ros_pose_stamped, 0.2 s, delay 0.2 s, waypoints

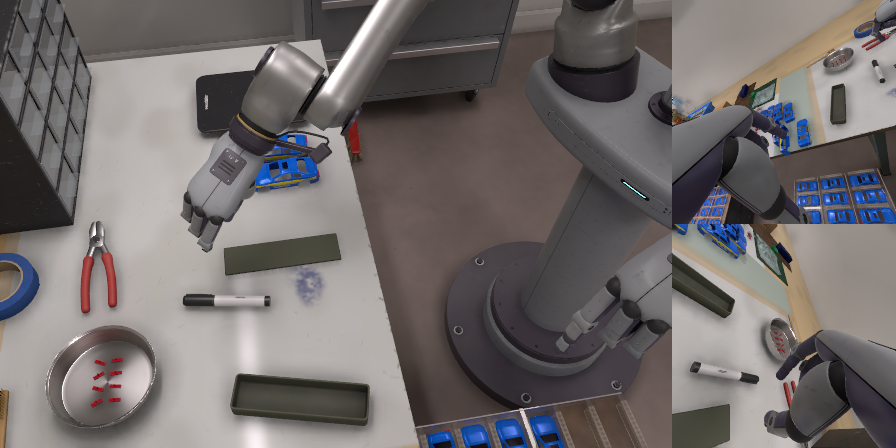R 788 -161 129, 21 -26 -94, 88 48 6, 20, tips 17 22 137, 25 81 138, 5 36 99, -11 31 88. L 514 280 280, 0 0 -100, -100 0 0, 71, tips 17 12 136, 28 -114 137, 6 -36 99, -11 -31 89. Camera 905 373 828, -31 -51 -80, -85 52 0
right_pose: {position: {x: 0.7879, y: -0.1612, z: 0.1287}, orientation: {x: 0.508, y: 0.845, z: -0.058, w: 0.159}}
right_gripper: {position: 0.0196}
right_thumb: {thumb_x: 0.0167, thumb_y: 0.0223, thumb_z: 0.1368}
right_index: {index_x: 0.0251, index_y: 0.0806, index_z: 0.1376}
right_middle: {middle_x: 0.0055, middle_y: 0.0361, middle_z: 0.0986}
right_ring: {ring_x: -0.0109, ring_y: 0.0306, ring_z: 0.0883}
left_pose: {position: {x: 0.5141, y: 0.2800, z: 0.2804}, orientation: {x: -0.707, y: 0.707, z: 0.000, w: 0.000}}
left_gripper: {position: 0.0710}
left_thumb: {thumb_x: 0.0166, thumb_y: 0.0125, thumb_z: 0.1356}
left_index: {index_x: 0.0283, index_y: -0.1138, index_z: 0.1373}
left_middle: {middle_x: 0.0055, middle_y: -0.0362, middle_z: 0.0989}
left_ring: {ring_x: -0.0109, ring_y: -0.0306, ring_z: 0.0887}

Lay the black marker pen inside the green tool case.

right_pose: {position: {x: 0.8352, y: -0.1359, z: 0.0789}, orientation: {x: 0.427, y: 0.876, z: -0.016, w: 0.225}}
right_gripper: {position: 0.0204}
right_thumb: {thumb_x: 0.0167, thumb_y: 0.0210, thumb_z: 0.1369}
right_index: {index_x: 0.0255, index_y: 0.0811, index_z: 0.1387}
right_middle: {middle_x: 0.0055, middle_y: 0.0362, middle_z: 0.0994}
right_ring: {ring_x: -0.0109, ring_y: 0.0307, ring_z: 0.0885}
left_pose: {position: {x: 0.5141, y: 0.2799, z: 0.2804}, orientation: {x: -0.707, y: 0.708, z: -0.001, w: 0.000}}
left_gripper: {position: 0.0712}
left_thumb: {thumb_x: 0.0165, thumb_y: 0.0121, thumb_z: 0.1358}
left_index: {index_x: 0.0284, index_y: -0.1149, index_z: 0.1373}
left_middle: {middle_x: 0.0055, middle_y: -0.0363, middle_z: 0.0987}
left_ring: {ring_x: -0.0110, ring_y: -0.0307, ring_z: 0.0887}
